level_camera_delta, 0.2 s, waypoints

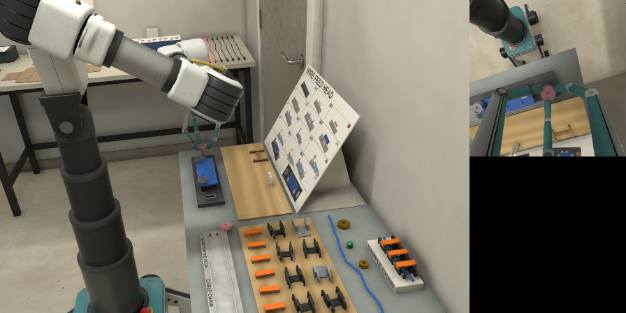R -140 646 1244, 0 100 0, 64 0 77, 27, tips 0 -18 199, 17 11 199, -18 10 199. Camera 715, -3 49 87, 100 5 0

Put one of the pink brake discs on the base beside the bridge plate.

R499507500500500500485t500513496i482491494m519490493
